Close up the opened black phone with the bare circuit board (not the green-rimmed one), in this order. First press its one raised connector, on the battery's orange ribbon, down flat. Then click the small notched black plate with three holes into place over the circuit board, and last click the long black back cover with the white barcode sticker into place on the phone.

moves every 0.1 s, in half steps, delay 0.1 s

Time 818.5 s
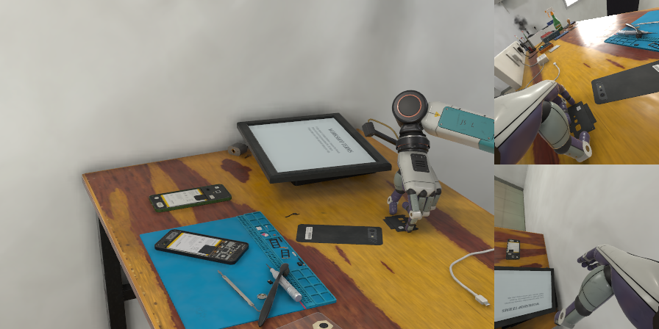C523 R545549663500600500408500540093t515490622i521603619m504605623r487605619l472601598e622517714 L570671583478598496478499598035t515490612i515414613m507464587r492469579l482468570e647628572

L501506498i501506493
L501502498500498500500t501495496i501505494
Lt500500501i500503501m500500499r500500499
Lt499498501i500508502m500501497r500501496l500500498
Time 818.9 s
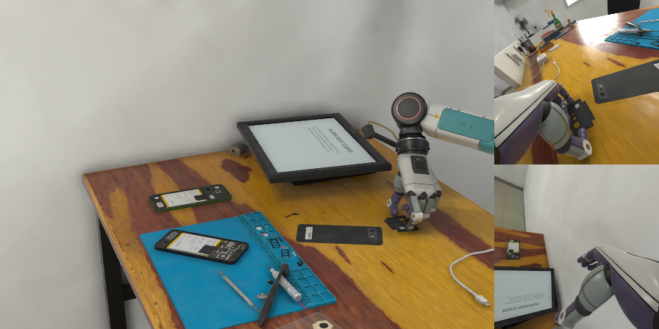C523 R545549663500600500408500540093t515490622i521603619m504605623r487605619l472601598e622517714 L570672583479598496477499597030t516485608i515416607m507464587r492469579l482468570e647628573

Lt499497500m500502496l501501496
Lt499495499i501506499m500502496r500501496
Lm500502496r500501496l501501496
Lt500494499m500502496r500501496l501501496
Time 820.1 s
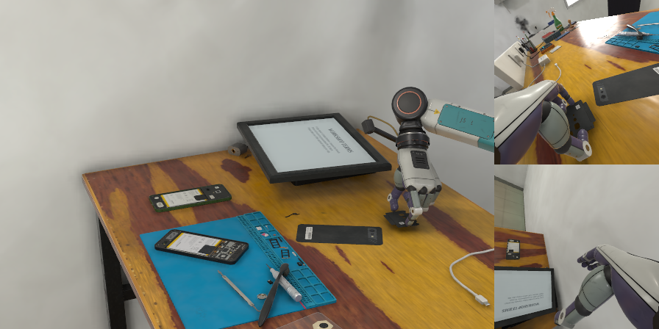C523 R545549663500600500408500540093t515490622i521603619m504605623r487605619l472601598e622517714 L570668583479598496478499598029t515487609i516418609m507468574r492472568l483470559e647628572

L488478497500504500500
L486478496500506500500
L486484496500506500500
L486490496500504500500
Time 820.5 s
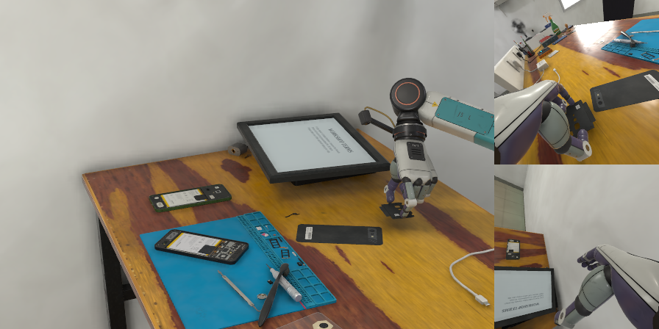C523 R545549663500600500408500540093t515490622i521603619m504605623r487605619l472601598e622517714 L567663582479598497482499598029t515487609i516418609m507468573r492472567l483470559e644628571

L492494498
hold
hold
L479496492500506500500
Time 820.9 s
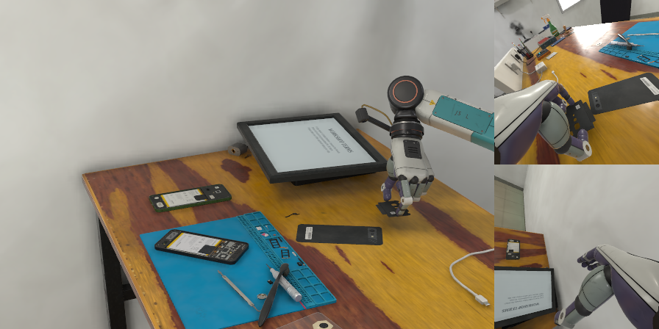C523 R545549663500600500408500540093t515490622i521603619m504605623r487605619l472601598e622517714 L566663582479598497483499598029t515487609i516418609m507468573r492472567l483470559e643628571

L455492482500510500500
L432490473500514500500
L417490467500518500500
L411488465499520502500
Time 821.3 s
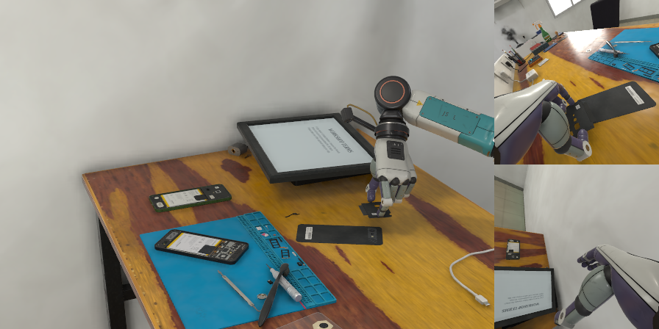C523 R545549663500600500408500540093t515490622i521603619m504605623r487605619l472601598e622517714 L552661577479598499493499600029t515487609i516418609m507468573r492472567l483470559e633628568

L411490465501520503500
L410492464502520501500
L408494463502520501500e436482471
L408496463500520500500e436478471
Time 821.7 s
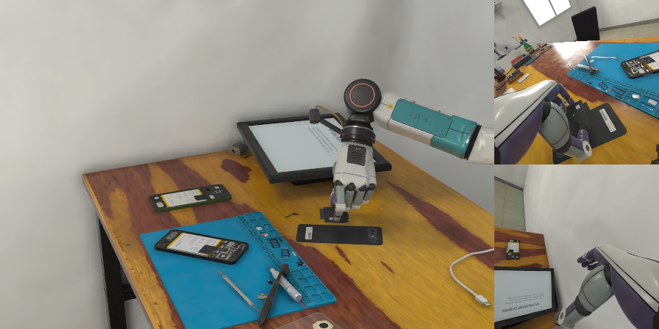C523 R545549663500600500408500540093t515490622i521603619m504605623r487605619l472601598e622517714 L531660569479598503508499600029t515487609i516418609m507468573r492472567l483470559e620624562

L410498464499520502500e439476477
L410500464501520503500
L408502463502520501500
L408504463502520501500
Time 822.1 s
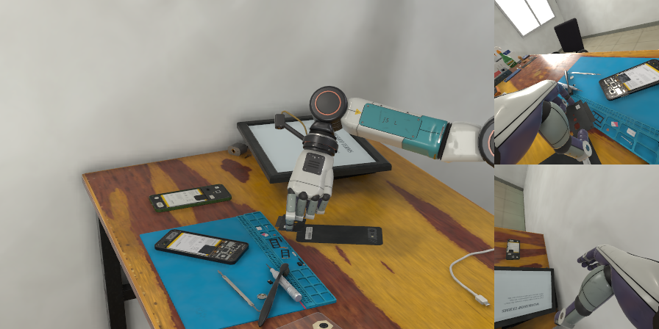C523 R545549663500600500408500540093t515490622i521603619m504605623r487605619l472601598e622517714 L511660561479598506523499597029t515487609i516418609m507468573r492472567l483470559e606618558

L411508465501518503500
L423508470501516503500
L434506474499516502500
L449506481500512500500
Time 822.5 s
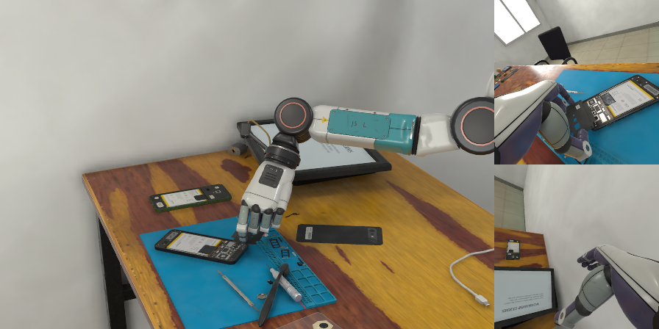C523 R545549663500600500408500540093t515490622i521603619m504605623r487605619l472601598e622517714 L493662554480598509536498593029t515487609i516418609m507468573r492472567l483470559e593610557

L463504484500508500500
L481502493
hold
hold
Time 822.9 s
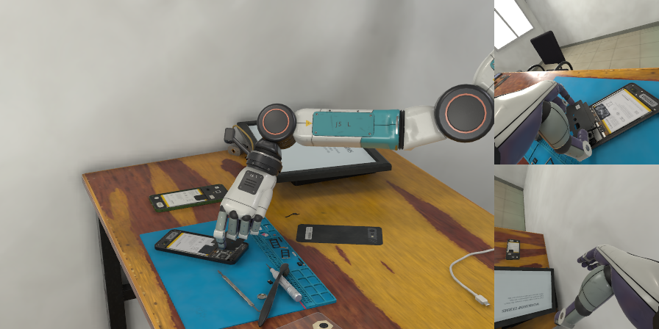C523 R545549663500600500408500540093t515490622i521603619m504605623r487605619l472601598e622517714 L488662552481598510539498592029t515487609i516418609m507468573r492472567l483470559e589607558

hold
hold
L498506508501502503500
L498514515
L499518518
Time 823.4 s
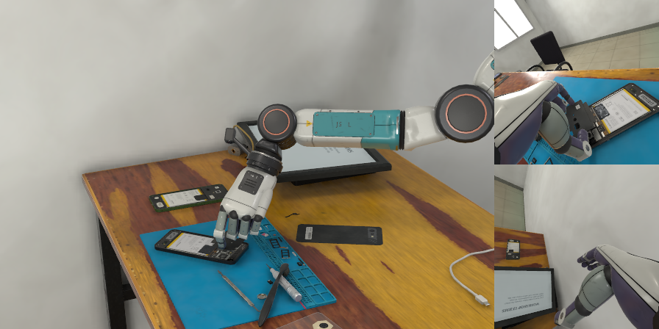C523 R545549663500600500408500540093t515490622i521603619m504605623r487605619l472601598e622517714 L487663554479597510540499592029t515487609i516418609m507468573r492472567l483470559e589607559

L497518517
L498516511
L501512503
L501506498
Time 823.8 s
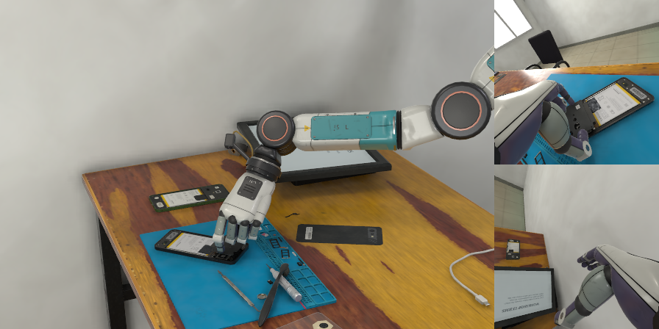C523 R545549663500600500408500540093t515490622i521603619m504605623r487605619l472601598e622517714 L487667556479597510540499592029t515487609i516418609m507468573r492472567l483470559e588607561

hold
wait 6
L500500500
L502502501
L502504501
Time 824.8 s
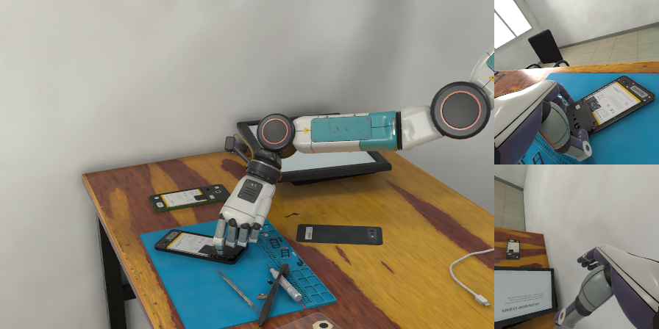C523 R545549663500600500408500540093t515490622i521603619m504605623r487605619l472601598e622517714 L487668556479597510540499592029t515487609i516418609m507468573r492472567l483470559e588607561

Lt500496499i500504500l500499500
Lt500499500i500501500r500500499l500499500
Lt500500501i500500501r500500501l500500501
Lt500501501i500499501r500500501l500501501
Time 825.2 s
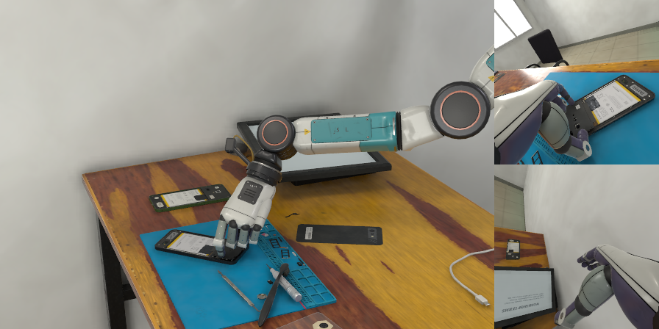C523 R545549663500600500408500540093t515490622i521603619m504605623r487605619l472601598e622517714 L487669556479597510540499592029t515487609i515418609m507468573r492472567l483469559e588607562

Lt500502502i500498502
Li500498503m500499505r500499503l500500502
Lm500498509l500499505
Lt500501501m500498509r499500503l500499505
